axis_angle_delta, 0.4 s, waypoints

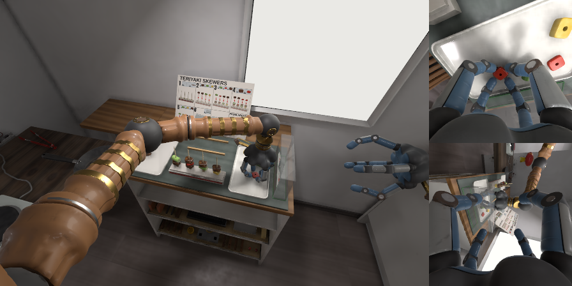R 561 -392 260, 12 94 -33, 73 14 67, 112, tips 0 -66 179, 66 0 179, 0 66 178, -66 0 178. L 672 -113 33, 0 1 -100, 94 34 0, 34, tips 0 27 178, 26 0 179, -1 -27 179, -27 0 179. Base. Head 7 45. Camera 118 6 760, 70 9 -71, 12 -99 0

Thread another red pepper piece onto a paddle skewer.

right position: 0.0 0.0 0.0; gripper: 11.2; thumb: 0.0 0.0 0.0; index: 0.0 0.0 0.0; middle: 0.0 0.0 0.0; ring: 0.0 0.0 0.0
left position: 0.0 0.0 -0.4; rotation: -0.99 -0.13 -0.02 0.5; gripper: 3.4; thumb: 0.0 -0.1 0.0; index: 0.1 0.0 0.0; middle: 0.1 0.0 0.0; ring: 0.0 0.0 0.0
base: 0.0 0.0 0.0
